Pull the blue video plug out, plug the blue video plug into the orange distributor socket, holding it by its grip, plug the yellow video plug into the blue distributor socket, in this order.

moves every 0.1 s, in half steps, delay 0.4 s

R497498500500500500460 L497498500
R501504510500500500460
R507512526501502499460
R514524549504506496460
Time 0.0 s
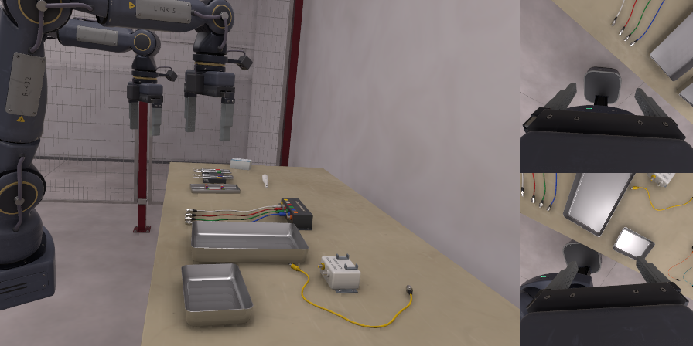C512 R474530471500600500569500428110e411474425 L424541540500600500569500428110e345478538

R521534569506510495460
R525540582508514491460
R528542585511516488460
R530544588512518487460
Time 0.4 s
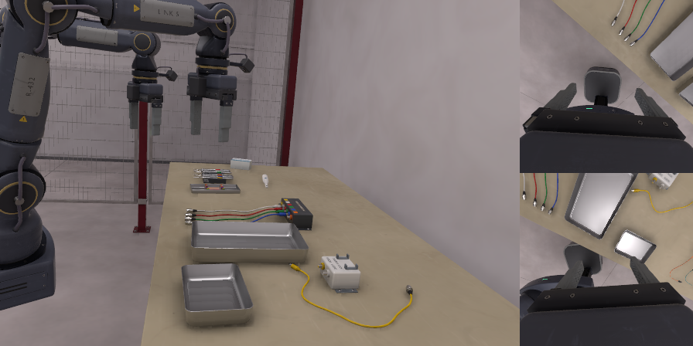C512 R477533477501600502568500426073e414474429 L424541540500600500569500428110e345478538

R532544590512520487471
R530542588511520485500
R530542588512520484500
R532542587511518485500
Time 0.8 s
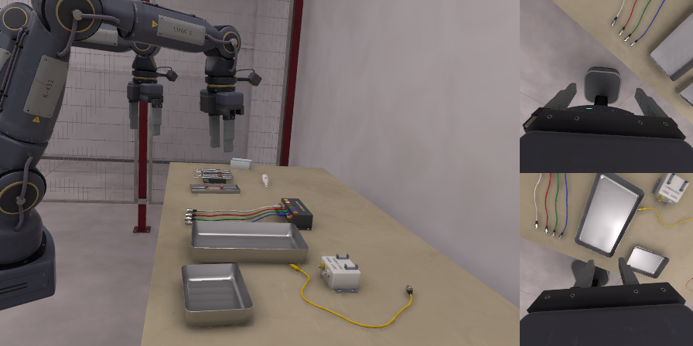C512 R483543496509599508559501419030e420476439 L424541540500600500569500428110e345478538

R532544587511518485500
R532542587509518484500
R532542587509520484500
R533542586509520484500
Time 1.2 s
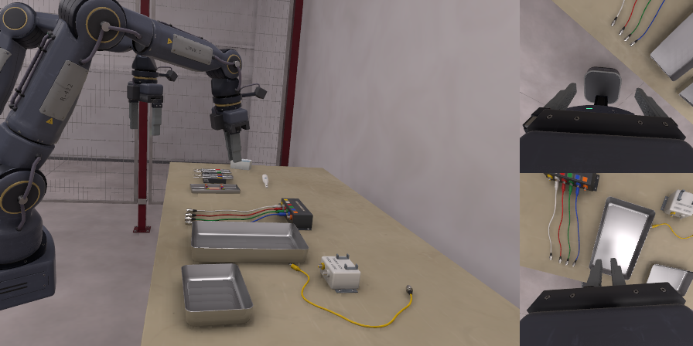C512 R490553515520597513546502411015e426479451 L424541540500600500569500428110e345478538

R533542583508518482500
R535548581508518482500
R538552573507520483500
R542558559505516485500
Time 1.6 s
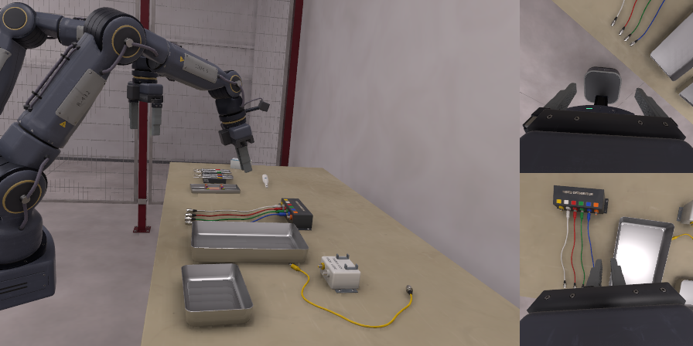C512 R498562534533593515533504406015e430486467 L424541540500600500569500428110e345478538

R541564544503512489500
R535556525502506493500
R525540510502502496500
R514522504
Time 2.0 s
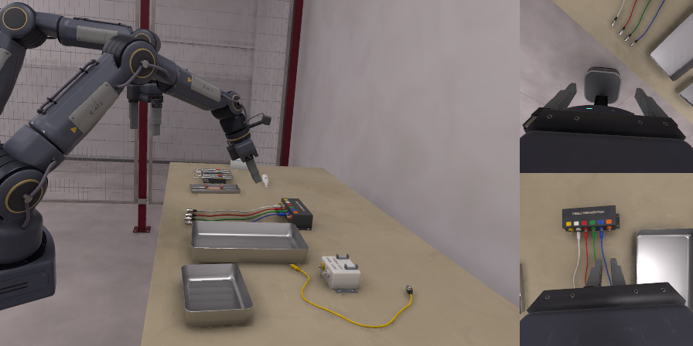C512 R506574550545588514521505402015e432498485 L424541541500600500569500428110e345478538

hold
R500500497
hold
hold
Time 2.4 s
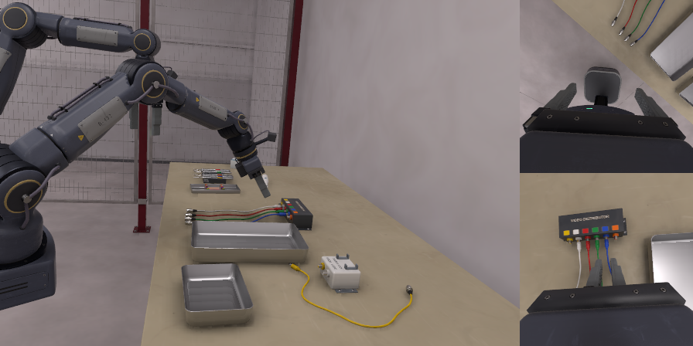C512 R512584554548587513518505402015e435506491 L424541540500600500569500428110e345478538

hold
hold
R496496498
hold
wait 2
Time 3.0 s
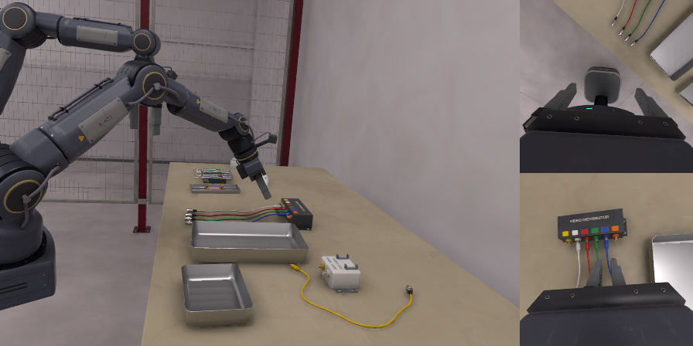C512 R512584554548586514518505402015e435506491 L424541541500600500569500428110e345478538

R508510501
R518522502
R528530504500502500500
R529532506
R528536504
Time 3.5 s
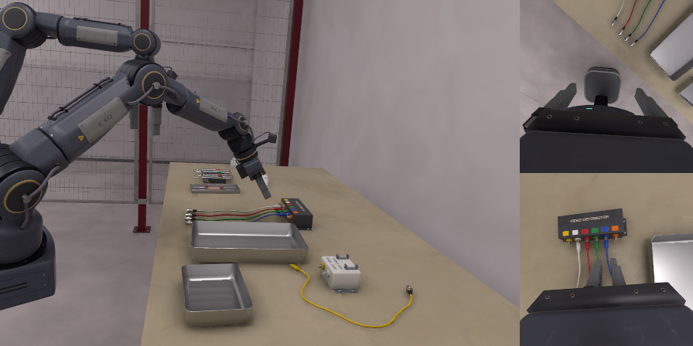C512 R512584554548586514518505402015e435507491 L423541540500600500569500428110e345478538

R525536504
R520530504
R514524504
R508518503
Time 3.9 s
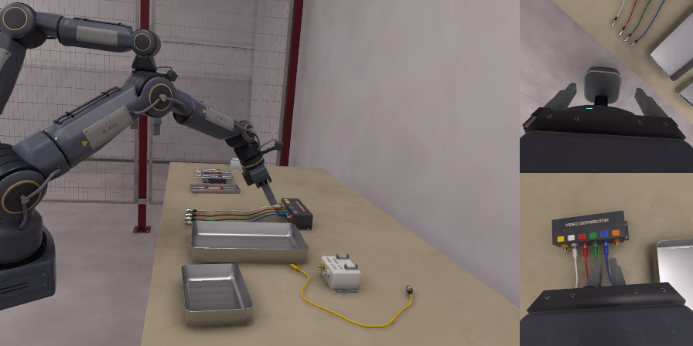C512 R519591555548587513517505402015e440516494 L424541541500600500569500428110e345478538

R507514502
R504508499
hold
hold
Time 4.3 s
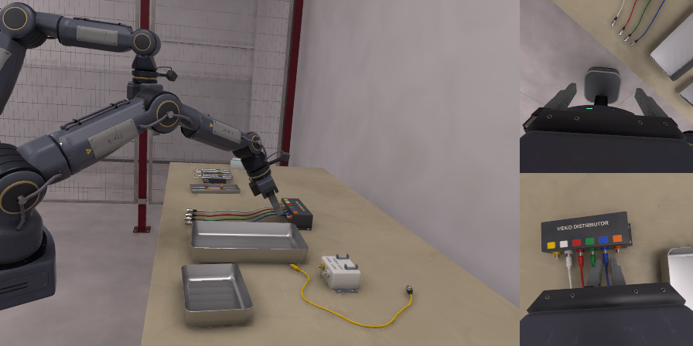C512 R523598556548587513517505402015e443523495 L424541540500600500569500428110e345478538

R497496500500500500485
hold
hold
hold
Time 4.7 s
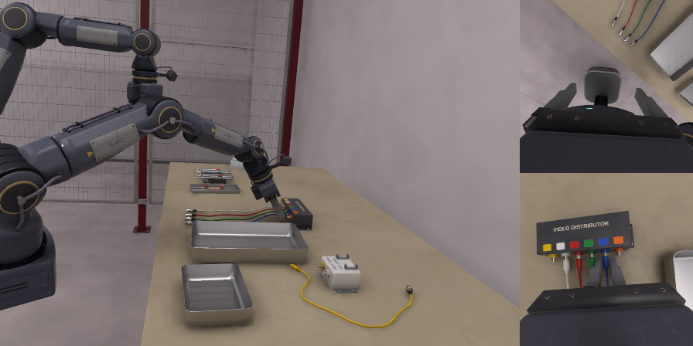C512 R524600556548587513517505402015e443524495 L424541540500600500569500428110e345478538

hold
hold
R495498497
R490498498
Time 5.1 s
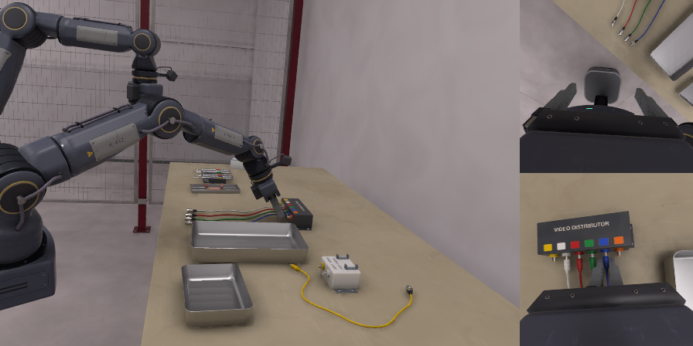C512 R524600557548587513517505402009e443524495 L424541540500600500569500428110e345478538

R483498496
R479498495
R473498494
R471498494
hold
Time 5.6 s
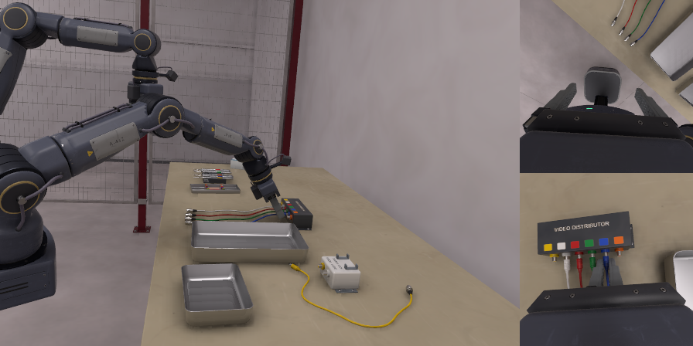C512 R524600557549586514517505402009e443523495 L424541541500600500569500428110e345478538

R493498498
hold
hold
hold
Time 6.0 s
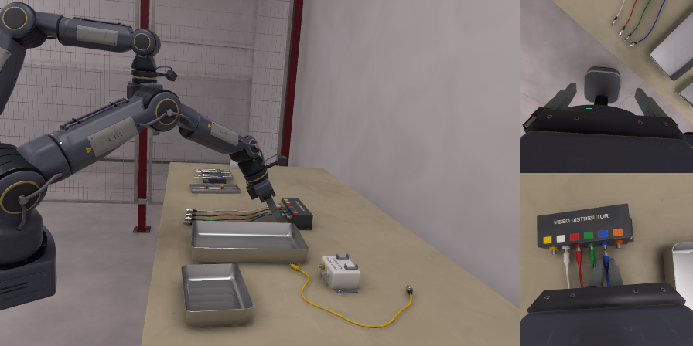C512 R520600556548586513517505402009e441520495 L423541540500600500569500428110e345477538

hold
R499496493499500499500
R501496486
R503496479
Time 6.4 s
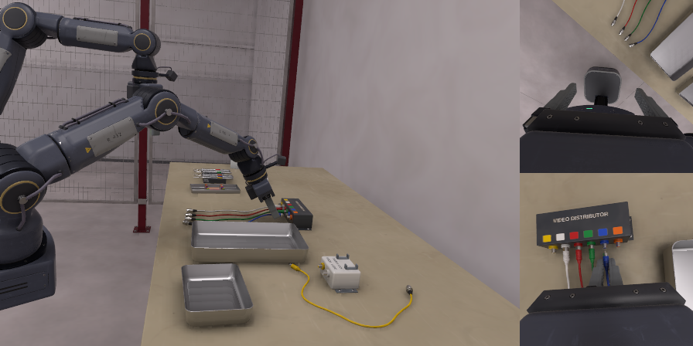C512 R520600556548587513517505402009e441520495 L423541540500600500569500428110e345478538

R503498473
R503498476
R502496485
R502498493
R503498497
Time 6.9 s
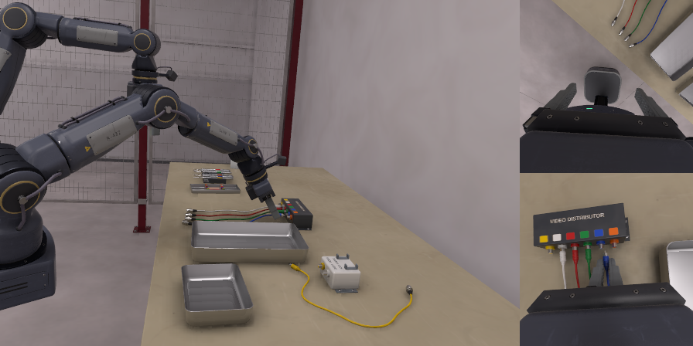C512 R521599553549586513517505402009e441517493 L424541541500600500569500428110e345478538

R504498499
R507498502
R510498502
R513496502
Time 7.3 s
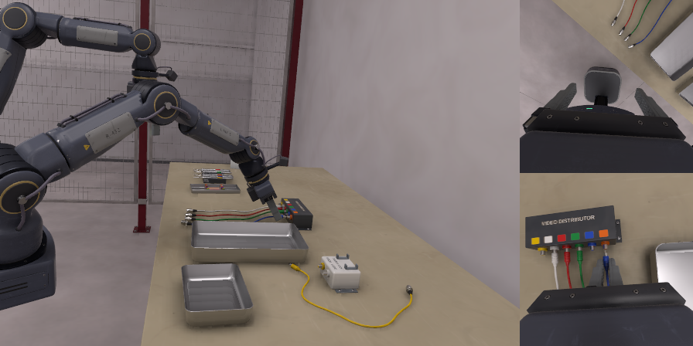C512 R522599550549586512517505402009e442517492 L424541540500600500569500428110e345478538

R514496501
R518496502
R520496504
R522498504
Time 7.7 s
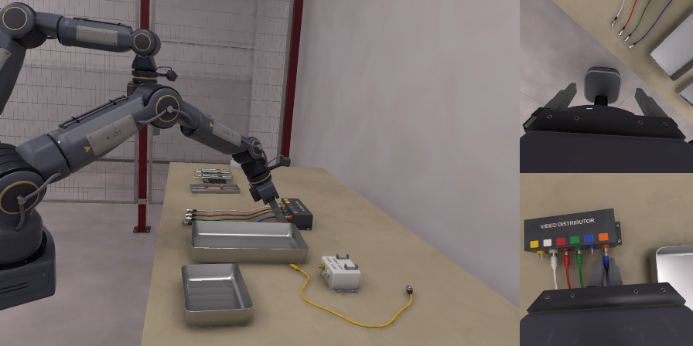C512 R523600550548587512517504402009e443519492 L423541540500600500569500428110e345478538

R525498504
R521498503
hold
R521496503
